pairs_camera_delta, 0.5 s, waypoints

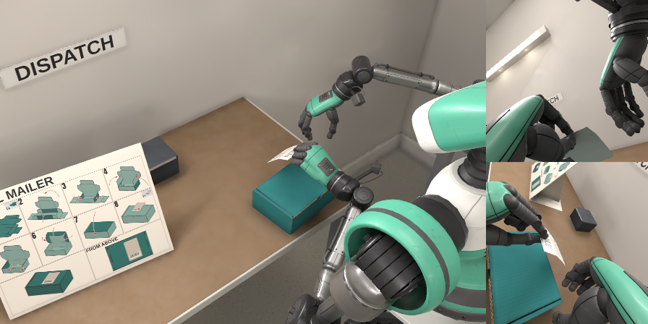R 215 -77 1482, 6 77 63, -100 2 8, 39, tips 15 19 125, 21 73 125, 4 74 125, -12 75 121, -28 77 109. L 145 -26 1402, -55 -17 82, 45 77 46, 0, tips 15 -41 123, 17 -51 125, 6 -45 63, -10 -42 56, -22 -42 51. Base. Camera 1137, 1 -72 -69

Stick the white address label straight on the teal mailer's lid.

R: position x=+2 y=-17 z=+26 rotation rx=+1.8 ry=-26.5 rz=-19.5 grip=+1 thumb thumb_x=+0 thumb_y=+0 thumb_z=+0 index index_x=+0 index_y=+0 index_z=+0 middle middle_x=+0 middle_y=+0 middle_z=+0 ring ring_x=+0 ring_y=+0 ring_z=+0 little little_x=+0 little_y=+0 little_z=+0 | L: position x=+38 y=+10 z=+4 rotation rx=+0.0 ry=-0.4 rz=-0.3 thumb thumb_x=+3 thumb_y=-10 thumb_z=-4 index index_x=+3 index_y=+12 index_z=-5 middle middle_x=+0 middle_y=+0 middle_z=+0 ring ring_x=+0 ring_y=+0 ring_z=+0 little little_x=+1 little_y=+1 little_z=+1 | base forward=+0 left=+0 turn_left=+0.0
